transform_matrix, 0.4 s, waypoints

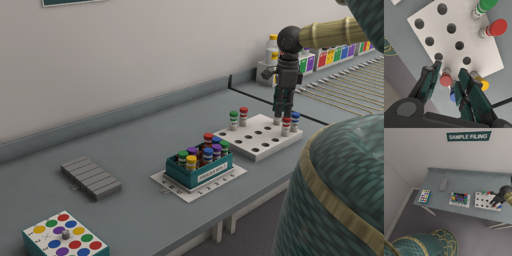R 721 -406 125, 0 1 -100, 85 -53 -1, 38. Base. Camera -213 491 669, 77 -46 -44, -50 -87 3
matrix: 0.529 0.848 -0.004 0.721 0.848 -0.529 0.006 -0.406 0.003 -0.007 -1.000 0.125; gripper: 0.038
base: 0.000 0.000 0.000

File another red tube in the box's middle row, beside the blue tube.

matrix: 0.529 0.848 -0.004 0.722 0.848 -0.529 0.005 -0.407 0.003 -0.006 -1.000 0.101
